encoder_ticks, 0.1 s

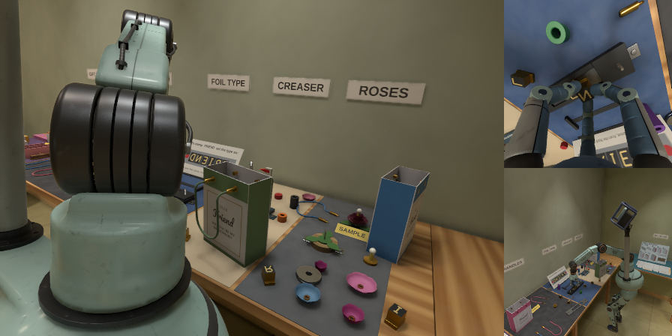R joints -50 56 62 -7 59 26, 396 494 64, -2 -3 -100, 89 46 -3, 18, tips 0 -20 146, 10 6 143, -17 10 146. Torso joints 279. Base. Camera -203 -272 396, 82 49 -31, 53 -85 5
1480,2688,2748,1966,2725,2344,18,0,-20,146,10,6,143,-17,10,146,279,0,0,2048

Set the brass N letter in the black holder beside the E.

1481,2690,2748,1961,2726,2335,4,0,-8,141,6,3,140,-4,-4,137,279,0,0,2048
